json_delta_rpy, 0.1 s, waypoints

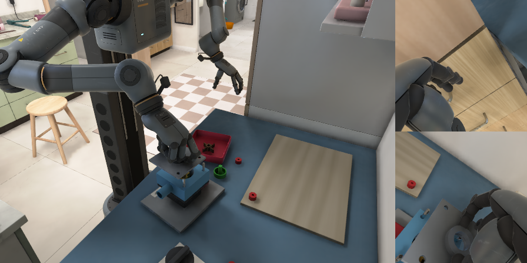R 460 -425 154, 0 0 -100, 97 -24 0, 21, tips 17 21 108, 26 71 109, 6 45 64, -13 42 57. L 345 236 46, 1 0 -100, -100 0 -1, 96, tips 17 13 122, 29 -106 123, 6 -107 125, -18 -107 121. Camera 727 -861 580, -36 75 -56, 90 44 1

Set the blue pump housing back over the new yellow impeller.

{"right": {"position": {"x": 3.2, "y": 14.8, "z": -4.5}, "rotation": {"roll": 0.2, "pitch": 0.0, "yaw": -1.1}, "grip": 0.06, "thumb": {"thumb_x": 0.7, "thumb_y": 10.0, "thumb_z": -2.4}, "index": {"index_x": -1.0, "index_y": -9.4, "index_z": -3.7}, "middle": {"middle_x": 0.0, "middle_y": 0.0, "middle_z": -0.1}, "ring": {"ring_x": 0.2, "ring_y": -0.8, "ring_z": 0.4}}, "left": {"position": {"x": -0.2, "y": 0.3, "z": 0.6}, "rotation": {"roll": 0.0, "pitch": 0.0, "yaw": -0.2}}}
